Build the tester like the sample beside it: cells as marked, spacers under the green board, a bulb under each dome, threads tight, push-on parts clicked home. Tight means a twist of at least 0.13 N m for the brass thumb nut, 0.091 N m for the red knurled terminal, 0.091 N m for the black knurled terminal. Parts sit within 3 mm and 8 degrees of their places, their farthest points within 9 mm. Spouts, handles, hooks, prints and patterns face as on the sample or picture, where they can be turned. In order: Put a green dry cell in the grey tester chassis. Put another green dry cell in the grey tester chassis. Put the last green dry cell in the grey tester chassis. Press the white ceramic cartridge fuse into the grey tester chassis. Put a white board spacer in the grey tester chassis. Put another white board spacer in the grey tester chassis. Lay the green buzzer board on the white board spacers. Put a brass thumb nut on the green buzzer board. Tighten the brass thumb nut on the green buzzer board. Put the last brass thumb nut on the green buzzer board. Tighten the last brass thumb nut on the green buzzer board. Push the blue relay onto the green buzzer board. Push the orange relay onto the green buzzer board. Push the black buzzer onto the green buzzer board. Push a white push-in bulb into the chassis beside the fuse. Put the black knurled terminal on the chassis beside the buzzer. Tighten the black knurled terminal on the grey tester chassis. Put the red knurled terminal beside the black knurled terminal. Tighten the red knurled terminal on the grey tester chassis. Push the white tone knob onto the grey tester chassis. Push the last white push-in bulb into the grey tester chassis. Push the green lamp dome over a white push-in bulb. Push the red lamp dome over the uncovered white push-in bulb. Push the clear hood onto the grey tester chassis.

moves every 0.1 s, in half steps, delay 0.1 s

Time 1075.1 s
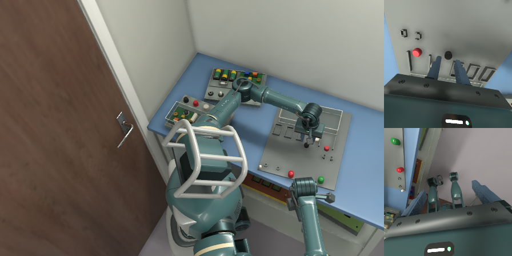C556 R539840375500600501514501401110e536795301 L564889474500600500408500540033e499837512

L498532498500502502500
L498538498
L500534500
L500524500
hold
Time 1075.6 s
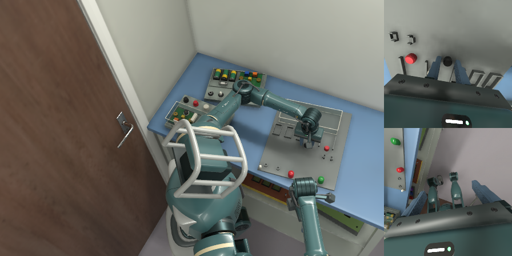C556 R539840375500600501514501401110e536795301 L564897473499600500409499540033e499840511

L500502500
L500500500500500500467
hold
hold
hold
